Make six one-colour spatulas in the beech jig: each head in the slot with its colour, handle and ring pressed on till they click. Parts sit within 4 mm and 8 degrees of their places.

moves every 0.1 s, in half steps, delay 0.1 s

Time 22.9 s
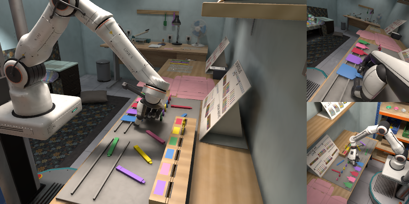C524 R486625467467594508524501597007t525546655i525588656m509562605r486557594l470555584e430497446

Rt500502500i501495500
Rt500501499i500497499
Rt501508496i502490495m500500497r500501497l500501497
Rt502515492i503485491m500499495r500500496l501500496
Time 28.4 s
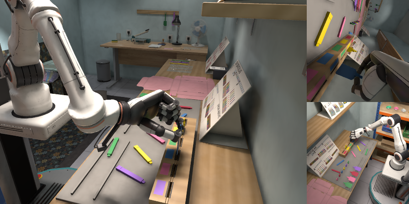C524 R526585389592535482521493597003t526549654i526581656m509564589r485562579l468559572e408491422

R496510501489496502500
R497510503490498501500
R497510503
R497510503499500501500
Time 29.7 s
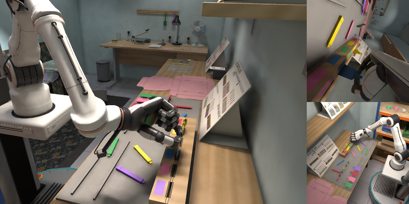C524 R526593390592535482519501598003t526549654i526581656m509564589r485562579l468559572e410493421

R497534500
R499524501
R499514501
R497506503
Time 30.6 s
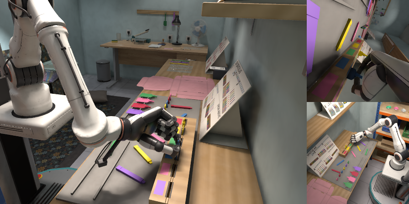C524 R526600390592535482519501598003t526549654i526581656m509564589r485562579l468559572e413496418

Rt500499500i500501500l500500501
Rt500498500i500502500l501500500
Rt500498499i500502499l501500500
Rt500497500i500502500
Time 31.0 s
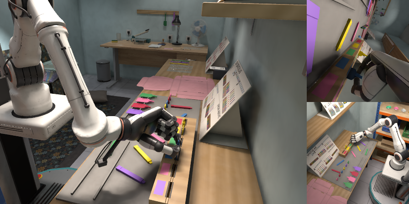C524 R526600390592535482519501598006t526546654i526583656m509564589r485562579l468559572e413496418

Rt500496500i499506500m500498506r500498505l501498503
Rt499498501m500497510l501498504
Rm500497511r501497510l502497508
Rm500500509r500499506l501499505
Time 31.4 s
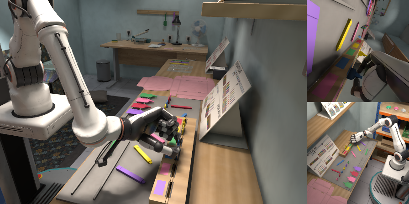C524 R526600390592535482519501598011t525543654i525589656m509562597r485560583l468557576e413496418

Rm500500503r500500505
Rm500500503r500500503l501500502
Rm499500503r500500503l501500502
Rr500500503l501500502
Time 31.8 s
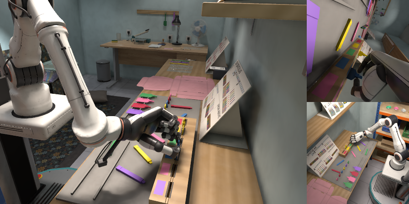C524 R526600390592535482519501598011t525543655i525589657m509561603r486559590l469556581e413496418

Rr500499502l500500503
R497498500m500501501r500499502
R494496500
R489492502r500499501
R481488506
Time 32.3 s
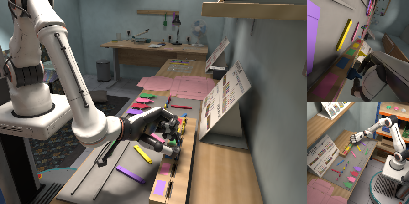C524 R526600390592535482519501598011t525543655i525590657m509562605r486558593l469556584e413496418

R474486510501498501500
R467482517504498504500
R464484531510498510500
R463486548518496516500
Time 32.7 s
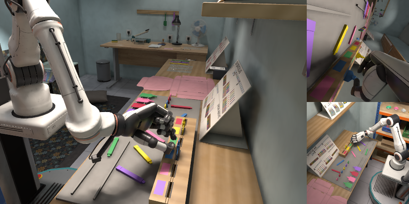C524 R519597393591537483518499598011t525543655i525590657m509562605r486557594l469556584e408491422

R464492564523492525500
R468498580529490534500
R473502588530490538500
R476506594530490543500
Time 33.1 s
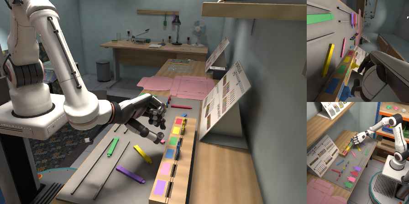C524 R512597406584554495515486598011t525543655i525590657m509562605r486557594l469556584e405488426

R477506598528488548500
R480508598524488549500
R480510598519488550500
R480510601518490552500
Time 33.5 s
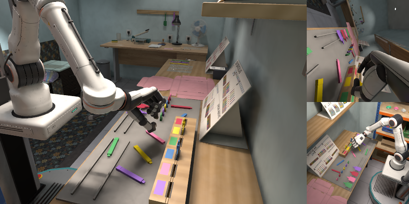C524 R505601431556582515516472594011t525543655i525590657m509562605r486557594l469556584e407486434

R481508603512490551500
R481510600507490551500
R481512600501490551500
R481514603498492551500
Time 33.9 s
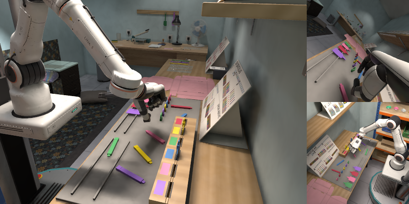C524 R500604451523594523521472594011t525543655i525590657m509562605r486557594l469556584e412486439

R482514601493494548500
R481516600489494543500
R483518587487496536500
R485522574488498531500
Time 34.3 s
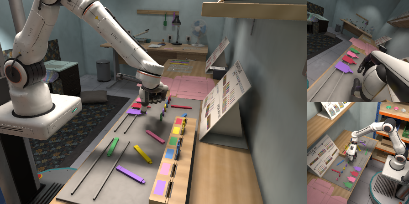C524 R493608475482597516524489596011t525543655i525590657m509562605r486557594l469556584e422490450

R487522553489500521500
R490520534494500511500
R494516520497500506500
R497512506
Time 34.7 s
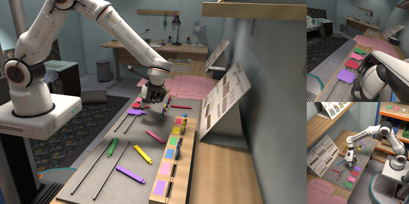C524 R491613485468594508524500597011t525543655i525590657m509562605r486557594l469556584e426493454

R497506500
R499502499
hold
R499498499
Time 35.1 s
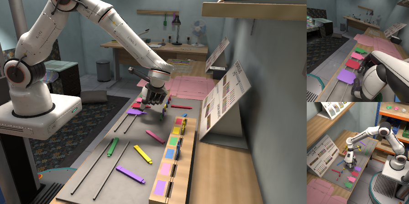C524 R490615486467594508524500597011t525543655i525590657m509562605r486557594l469556584e427493455

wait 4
R497498497
hold
hold
hold
